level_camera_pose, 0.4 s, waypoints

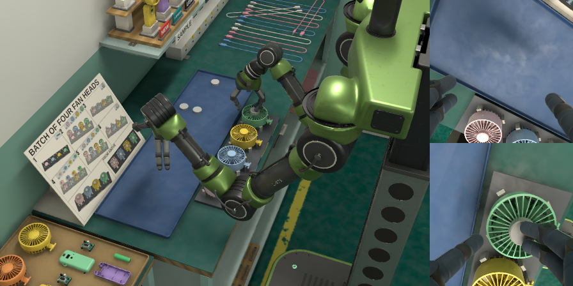R 122 1259 1557, 2 100 1, 100 -2 -2, 43, tips 0 -30 146, 12 30 145, -12 31 145. L -157 1181 1236, 0 100 0, -6 0 100, 103, tips 0 61 146, 12 -59 146, -12 -59 147. Base. Camera 1348, 0 68 73, 100 0 0
R530815639502600501600498498043t500500500i500500500m500500500 L461795559500600500494500600103t500500500i500500500m500500500 B500500500

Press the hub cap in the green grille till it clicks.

R530813640500600500600500498039t500501500i500498502m500495502 L460795559500600499494501600103
